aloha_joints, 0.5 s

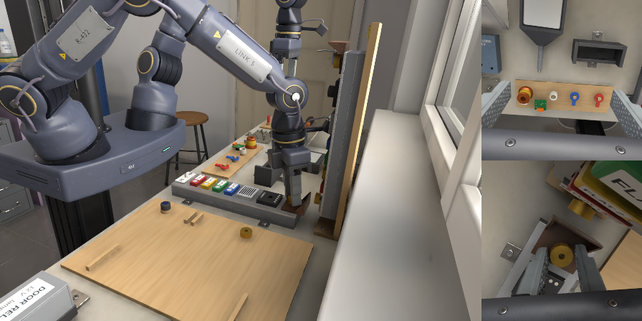R joints -21 61 -2 74 -28 47 1, 581 -16 809, 15 0 -99, 60 -80 9, 29. L joints -10 19 -8 93 -19 71 10, 461 245 1003, 0 0 -100, 0 -100 0, 110. Torso joints 473. Base. Camera 721 -601 1149, -38 83 -40, 90 43 3
[-0.177, 0.330, -0.132, 1.615, -0.326, 1.234, 0.166, 1.00, -0.366, 1.062, -0.032, 1.296, -0.490, 0.812, 0.022, 0.26, 0.473, 0.000, 0.000, 0.000]

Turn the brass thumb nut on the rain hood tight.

[-0.177, 0.330, -0.132, 1.615, -0.326, 1.234, 0.166, 1.00, -0.233, 1.074, 0.199, 1.293, -0.742, 0.890, -0.998, 0.26, 0.473, 0.000, 0.000, 0.000]
